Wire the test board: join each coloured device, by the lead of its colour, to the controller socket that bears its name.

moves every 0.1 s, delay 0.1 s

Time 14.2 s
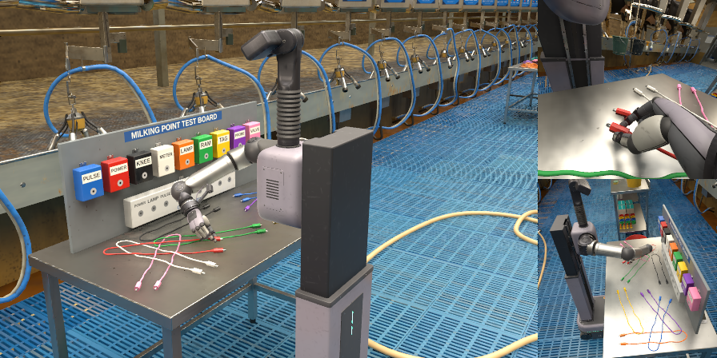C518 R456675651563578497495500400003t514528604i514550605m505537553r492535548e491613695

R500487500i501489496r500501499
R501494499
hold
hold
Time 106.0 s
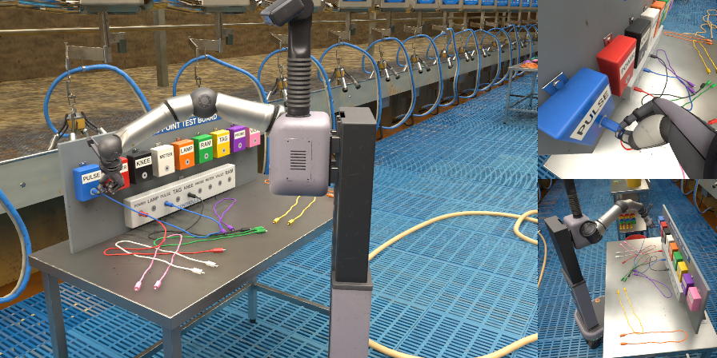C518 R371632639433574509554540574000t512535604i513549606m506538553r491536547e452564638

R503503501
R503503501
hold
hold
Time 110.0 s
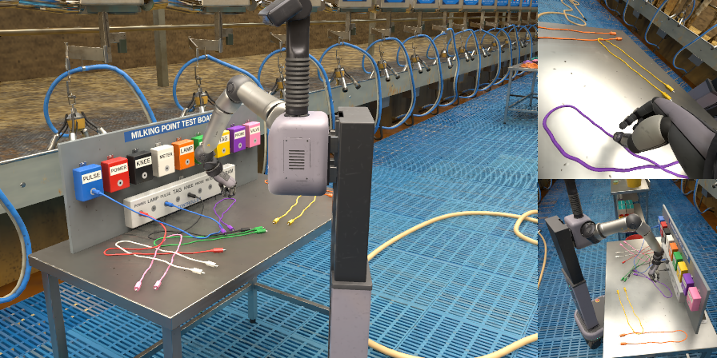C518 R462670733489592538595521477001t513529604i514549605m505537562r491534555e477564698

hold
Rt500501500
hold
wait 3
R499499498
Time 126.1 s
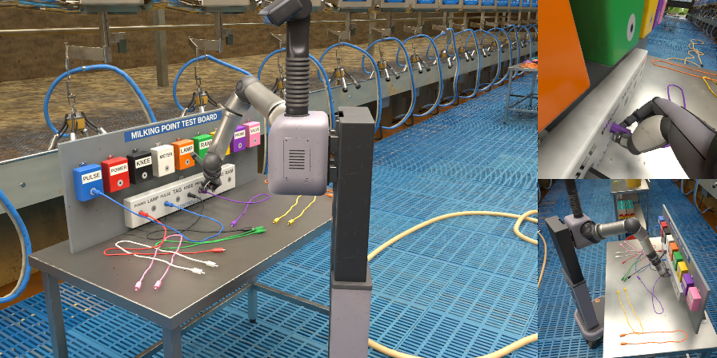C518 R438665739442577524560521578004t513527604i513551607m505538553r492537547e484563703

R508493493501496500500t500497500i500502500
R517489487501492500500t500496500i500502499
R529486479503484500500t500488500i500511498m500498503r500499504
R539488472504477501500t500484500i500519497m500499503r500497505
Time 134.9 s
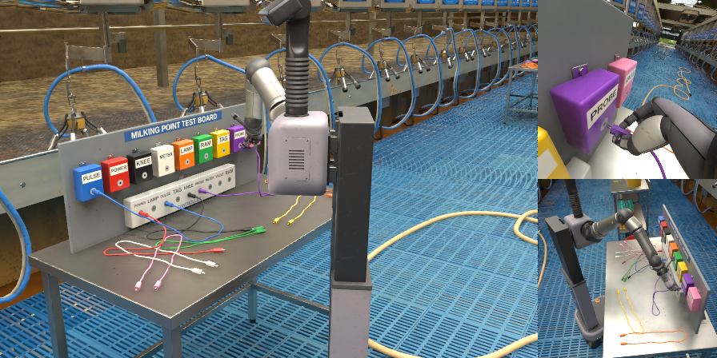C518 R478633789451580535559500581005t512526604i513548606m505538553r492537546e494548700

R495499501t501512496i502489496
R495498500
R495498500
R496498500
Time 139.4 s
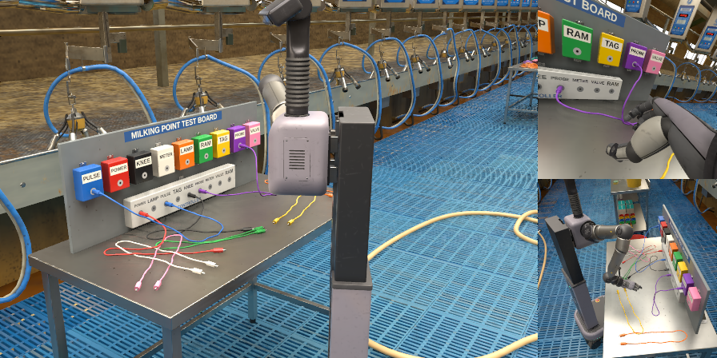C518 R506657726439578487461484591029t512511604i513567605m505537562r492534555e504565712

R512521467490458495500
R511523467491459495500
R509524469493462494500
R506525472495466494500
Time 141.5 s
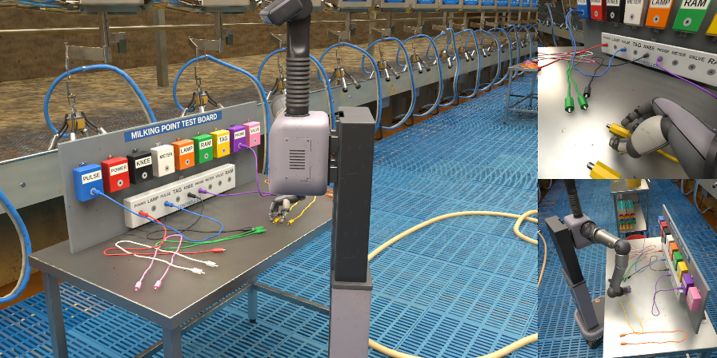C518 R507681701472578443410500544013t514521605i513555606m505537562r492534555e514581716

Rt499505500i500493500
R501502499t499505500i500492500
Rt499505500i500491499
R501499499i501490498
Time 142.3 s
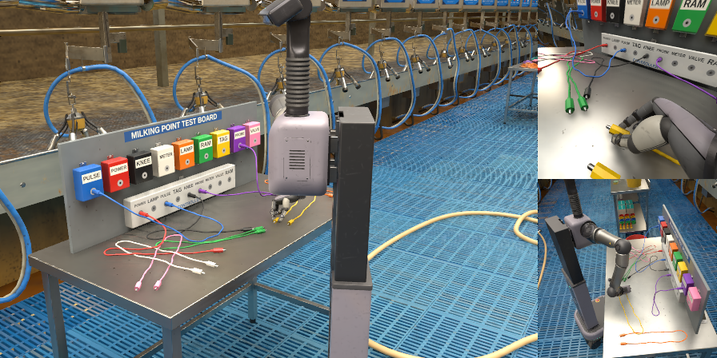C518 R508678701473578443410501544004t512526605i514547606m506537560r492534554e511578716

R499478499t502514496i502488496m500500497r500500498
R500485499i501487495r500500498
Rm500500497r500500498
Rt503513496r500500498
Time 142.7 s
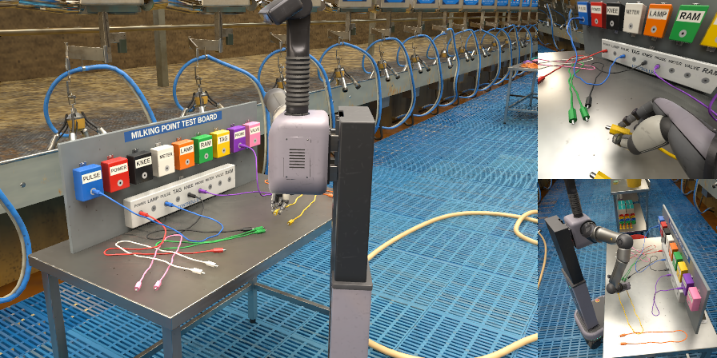C518 R508672701473578443410501544004t512526605i514548606m506537557r492534552e507575715

hold
Rm500500498r500500498
hold
R498496500500501500500
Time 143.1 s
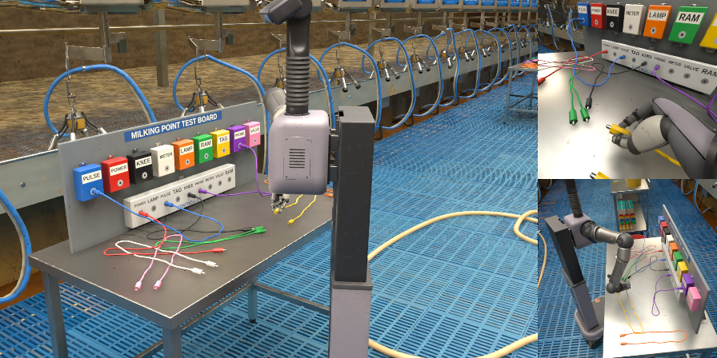C518 R508672701473578443410501544004t513526605i514548606m506537555r492534549e507575715

R494488501500505500500m500501498r500501498
R486481504500510499500
R471477508499515498500
R457475512499519498500
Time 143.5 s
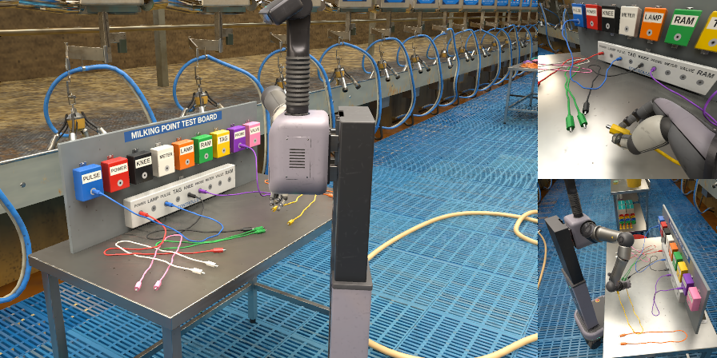C518 R505667702469578445414501551004t513526605i514548606m506538553r492535547e502570713

R447476516499522498500t503514495i501487495r500501499e475464480
R441477517499524498500
R439478518498525498500t503515495i502486495r500501500
R438479518498525498500
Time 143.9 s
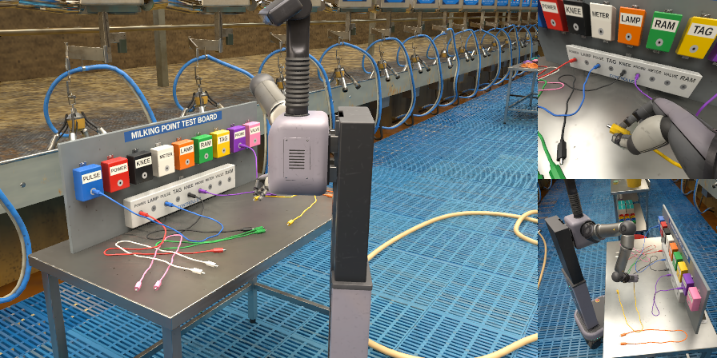C518 R482658710456578456434505575004t514527604i513548606m506538552r492536547e493556705

R438481518498525498500t502517494i503483493
R438484516498527498500t502519493i504480492
R439487512498529499500t502521492i504478490
R441491507497532499500t503524490i505476489
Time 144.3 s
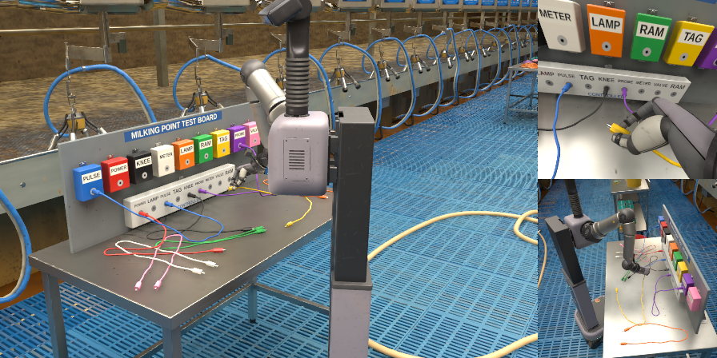C518 R462653716447578468458508590004t514527604i513548606m506538552r492536547e486546695

R446496501497535499500t503526489i505474487
R453503494496537499500
R462512485496538499500
R470519479496539500500e446519441
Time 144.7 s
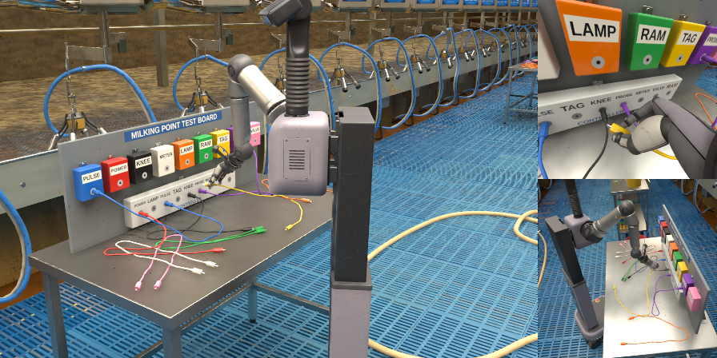C518 R443652717439578489499513599003t514527604i514548606m506538552r492536547e472545681

R475524476496539500500e448528432
R476526478496538501500e456532430
R475524487497534501500e465538430
R473519495497527502500e473544429
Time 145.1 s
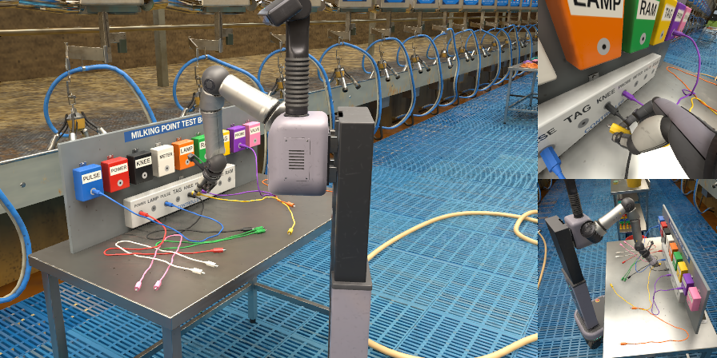C518 R433661711440578514544518588003t514527604i514548606m506538552r492536547e456556657

R473512502498517502500e483538447
R477505504498509502500e491527471
R487501505t503521492i504478490
R496499504500502501500t502514495i502485494
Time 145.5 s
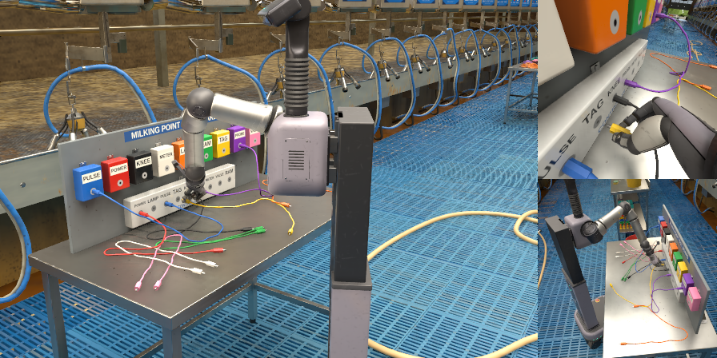C518 R424666712442578524561521577003t514527604i513548606m506538552r492536547e451567643

R500499501t502512496i502487495
hold
hold
R500498500500499500500
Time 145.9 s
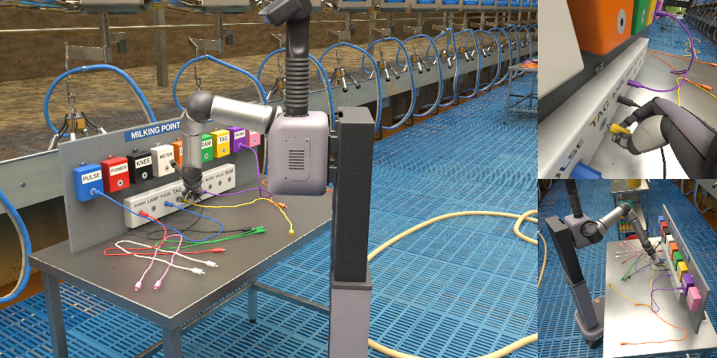C518 R424666712442578525561521576004t514527604i513549606m506538552r492536547e451567643

R500497501500498500500e501496506
R498497502e501496509
R497498502e501496510
R496499502
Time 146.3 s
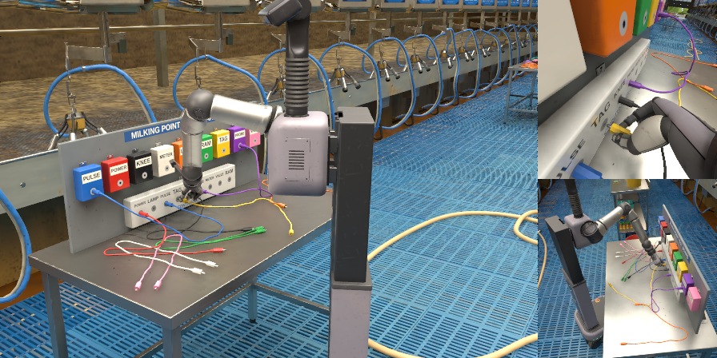C518 R423665713442578524560521577004t514527604i513549606m506538552r492536547e451566645

R496499502
R497498501
R497498500t502513496i503484494
R497498500t502516495i503482493
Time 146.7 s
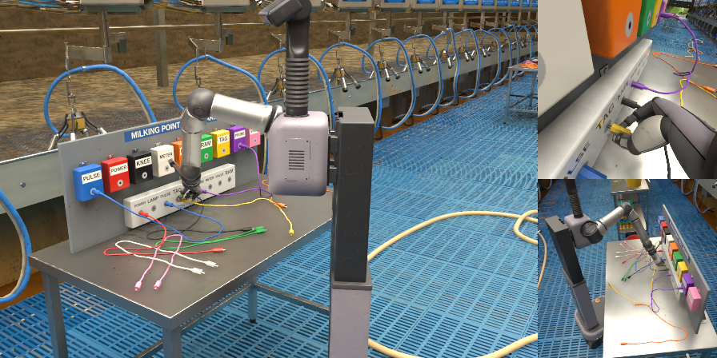C518 R422665714442578524560521577004t513527604i513549606m506538552r492536547e451566647

Rt503518494i504479492
Rt503520492i504477490
Rt504522491i505474488
Rt504524490i506472486
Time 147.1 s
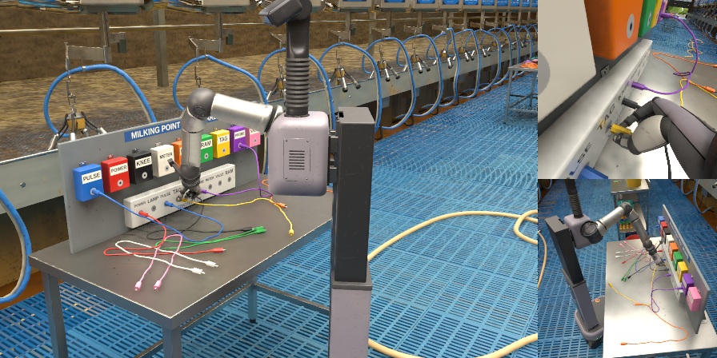C518 R422665714442578524560521577003t513528604i513550607m506538552r492536547e451566647

hold
Rt505525489i506471485
R496499500t505527487i507469483
R494499500
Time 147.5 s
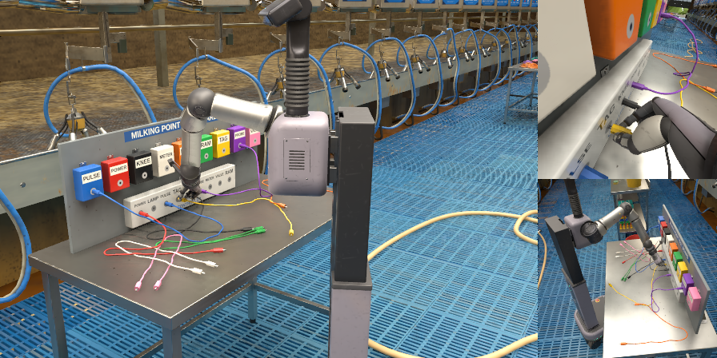C518 R422665714442578524560521577003t513528604i513549606m506538552r492536547e451565647

R492498500t505527487
R490498501
R490498501
R490498502
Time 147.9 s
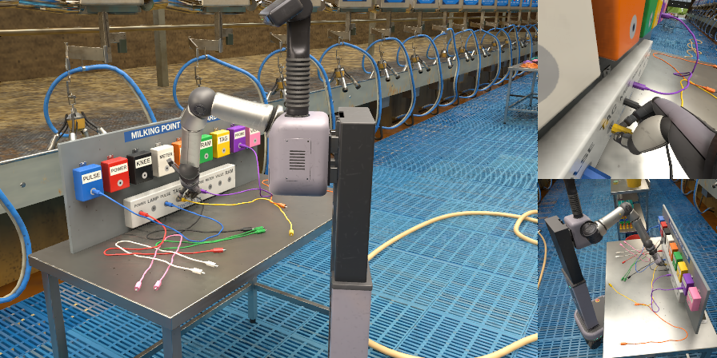C518 R421665714442578524560521577002t512530603i513550607m506538552r492536547e452565650

R490498501
hold
R493499500
R497500499
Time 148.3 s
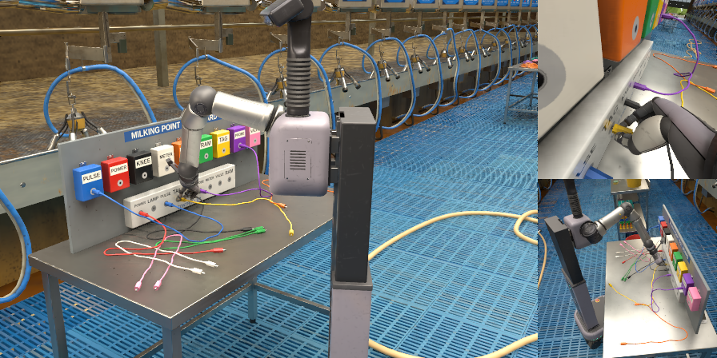C518 R420665714443578524560521577002t511530603i513551607m506538552r492536547e452565650

R498500499
hold
R497499499
hold
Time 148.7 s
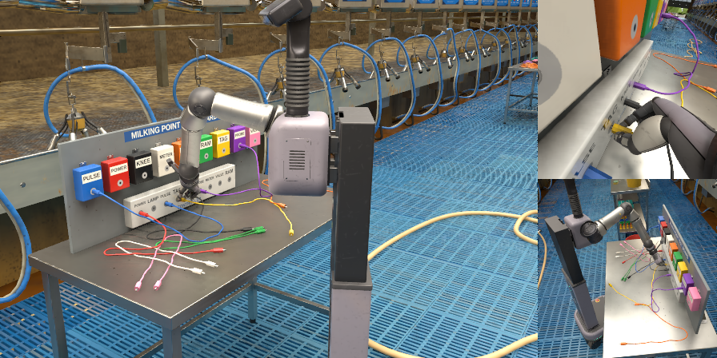C518 R421665714442578524560521577002t512530603i513550607m506538552r492536547e451565649

hold
R498499498t504517494i504477491
R499499497t501504499i501494499
R500499497t500499500i500501500
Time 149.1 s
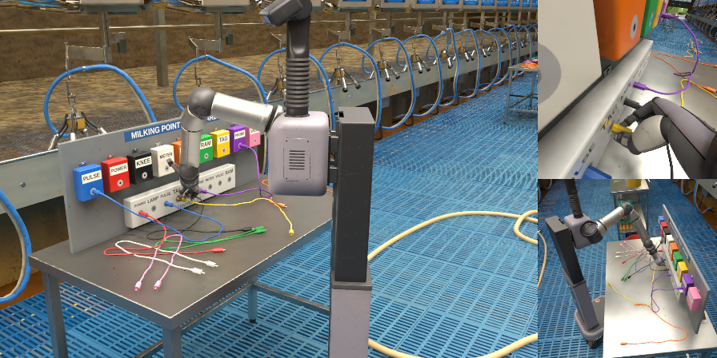C518 R421665714442578524560521577003t512529604i513551607m506538552r492536547e451565648

R501499497t499498500i499502500
R505500495500499500500t500496500i500502499
R510501493500498500500t500494500i500505499m500500501r500500501
R514501493500498499500t500496500i500504498m500499504r500499504
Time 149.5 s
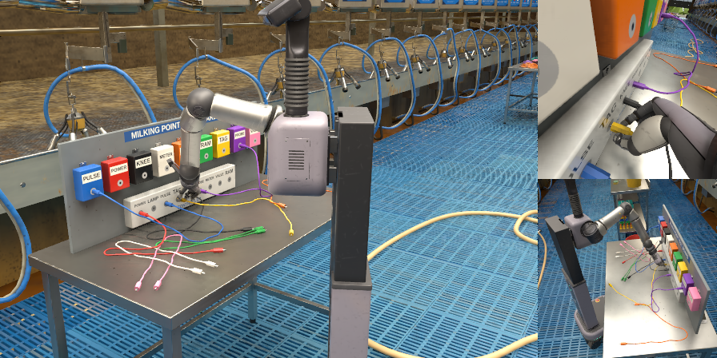C518 R422665713442578523559521578009t512526604i513555607m506538553r492536547e451566645

R513501494i500502498m500498505r500498505
R509500496500499500500i500499499m500499506r500498506
Rt501500501i500498500
Rm500501503r500500503
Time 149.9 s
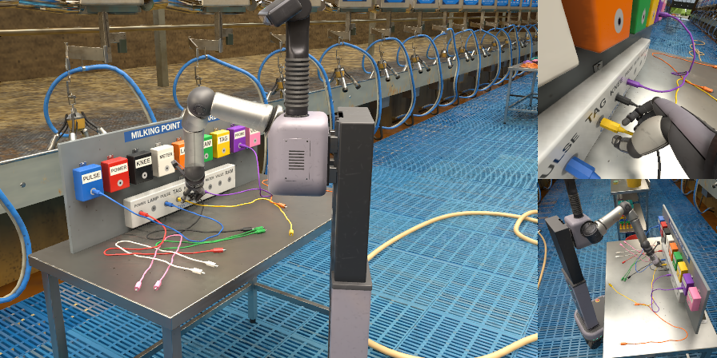C518 R425666711442578522558521579011t512524604i513557605m506536559r492534554e452564647

Rm500500502
hold
Rm500500502
hold
hold
R501499499
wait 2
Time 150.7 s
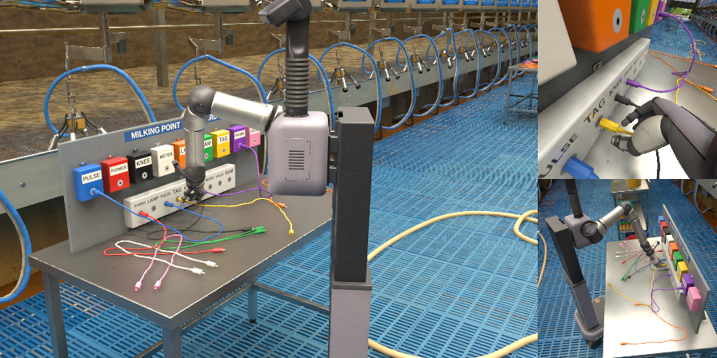C518 R426666711442578522558521579010t513524605i513556605m506537562r492534555e452564647

hold
R501499500t500505500i500496500
R502500500
Rt500505500i501495500
R501500500t500505500i501495500
Rt500505500i501495500
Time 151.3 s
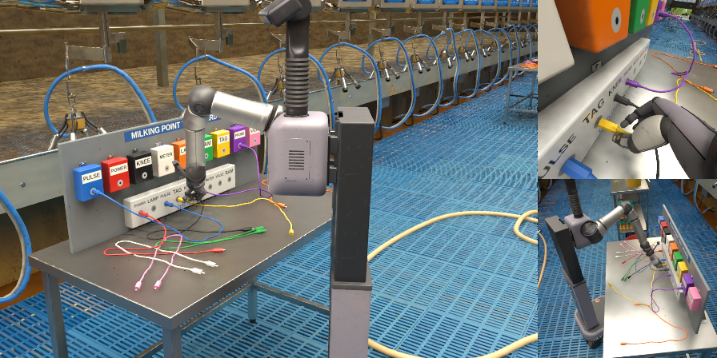C518 R426666712442578522558521579003t513529605i513551605m506537562r492534555e452564648

Rt500503500i500495500
Rt500499500i500495500
R500499500t500504499i500497499
Rt501510497i501494497m500500498r500500498
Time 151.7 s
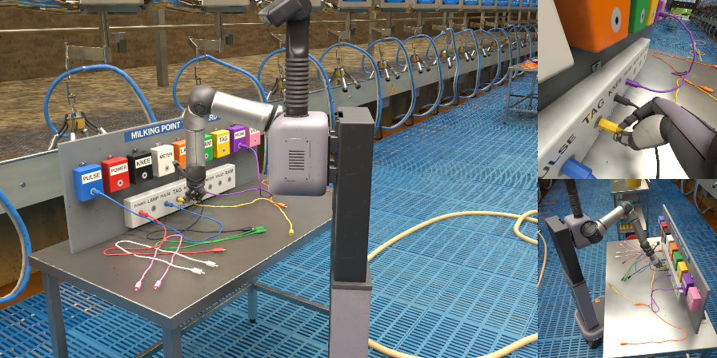C518 R426666712442578522558521579000t512529605i513547606m506537562r492534555e452564648

Rm500500497
Rt501508498i501495498r500500498
Rt501506498i501495499m500500497r500500498
Rr500500498
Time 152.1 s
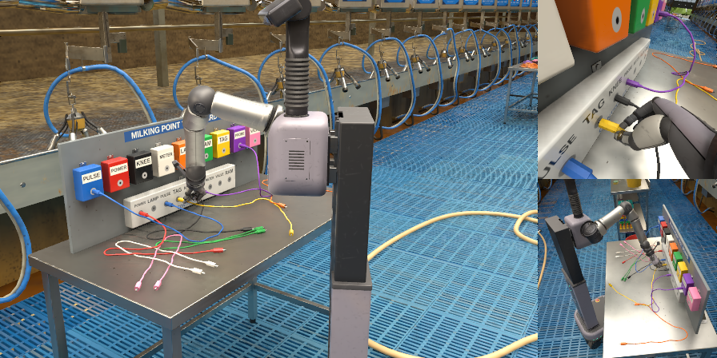C518 R426666712442578522558521579000t512532605i514548606m506537558r492534552e452564648

hold
Rr500501499
Rt501508498i501493498
R499499499t501510497i501491497m500500498r500501498
Rt502511497
R497498499m500500497r500500498
R496498499t502512496i502488496r500501498
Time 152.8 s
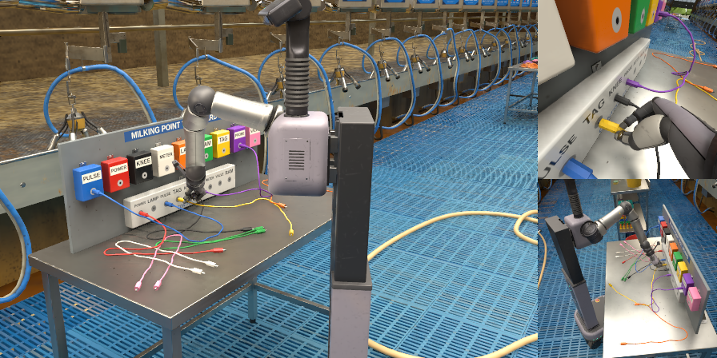C518 R426666712442578522558521579000t512532605i513548606m506537555r492535549e452564647

R493498499t502514495i502486495m500500498e499502497
R492497500t503516494i503483493m500501498r500501498
R490497501t503517493i503481492e500500503
R488497502t504519492i504479491e500500504
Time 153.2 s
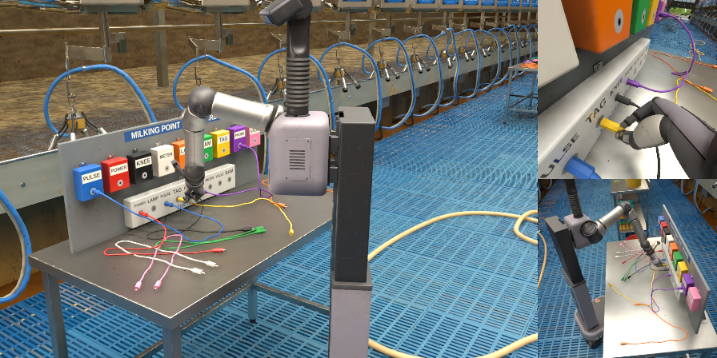C518 R425665711442578522558521579000t511534604i513549606m506538553r492536547e452564646

R487498503t504520492i504478490e500500504
R488498503
hold
R491499502501499501500
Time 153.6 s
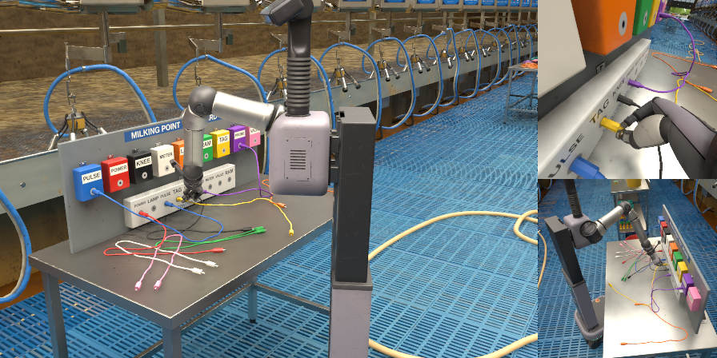C518 R424665711442579522559521578000t511535604i513549606m506538553r492536547e452564647

R497500501
R502501500
R503501500
hold
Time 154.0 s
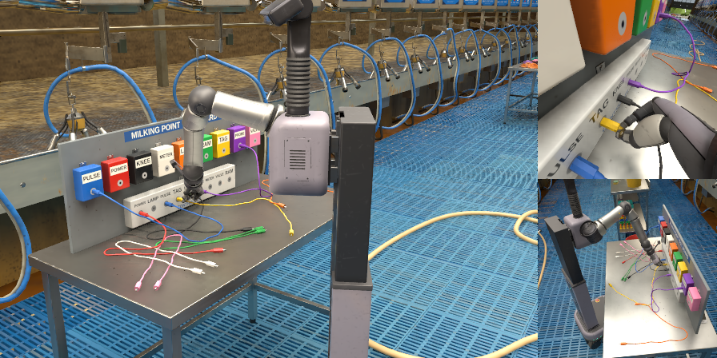C518 R424665711442578523558520579000t511534604i513548606m506538553r492536547e452564648

hold
hold
R501499499t503517493i504481492
Rt502508497i502490496m500500502r500499502
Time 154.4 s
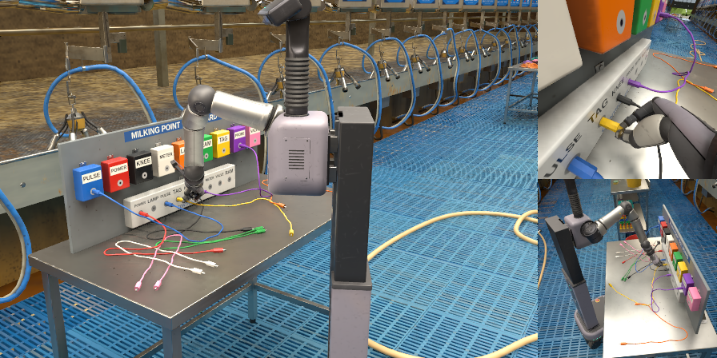C518 R424665711442578522558521579000t512534605i513548606m506538553r492536547e452563648

R502499498t501490500i500506499m500499503r500498505
R503498498t501479500i500518500m499499508r500499505
R509493494t500477500i499520500m499499505r500499505
R516486493t500484500r500499505
R528475498i500506499m500500503
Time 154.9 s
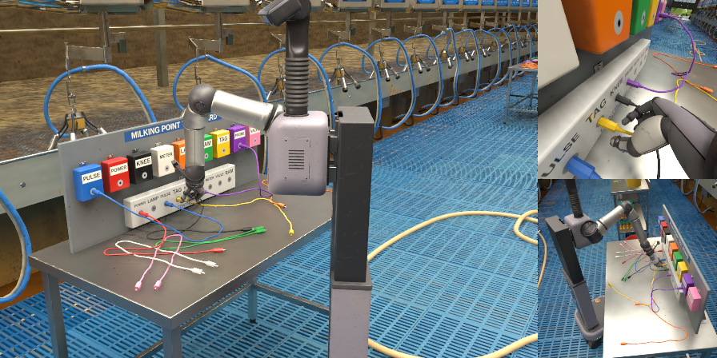C518 R426664711442578523558520579024t513515605i513565606m505537559r492534553e453560649

R537466508t500498500i500501500
R543460520
R544458530
R544459536
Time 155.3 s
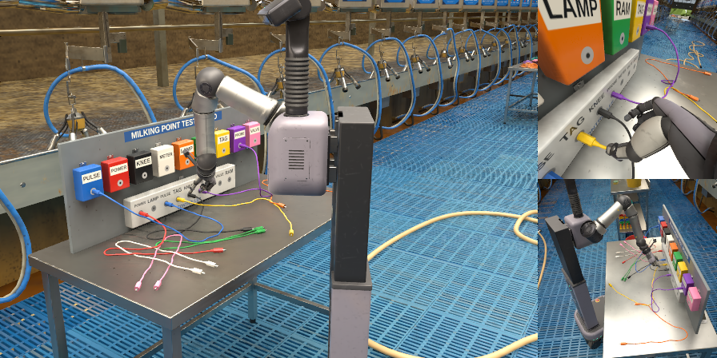C518 R441650716441578523558521579029t513510605i513568606m505537562r492534556e463545659

R543459539
R541460538
R539463535
R533469529
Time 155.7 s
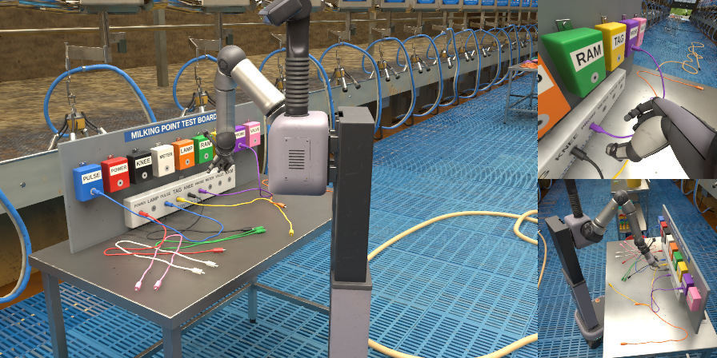C518 R454638729441578522558521579029t513510605i513568606m505537562r492534556e479532669

R525476522
R514485513
R506493506
hold
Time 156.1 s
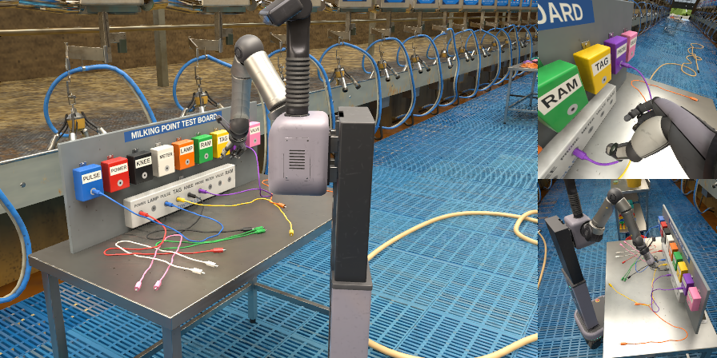C518 R463630736441578522558521579029t513510605i513568606m505537562r492534556e487528672

hold
hold
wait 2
R499499498
hold
